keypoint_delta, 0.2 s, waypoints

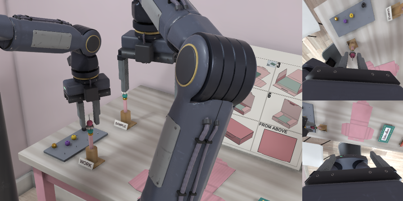R -5 412 884, 0 100 0, 93 0 -36, 110. L -170 585 1065, 0 100 0, 91 0 42, 27. Base. Camera 717, -1 44 90, 100 1 0

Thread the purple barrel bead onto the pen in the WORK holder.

R500500500 L490480509500500503500500501 B500500500
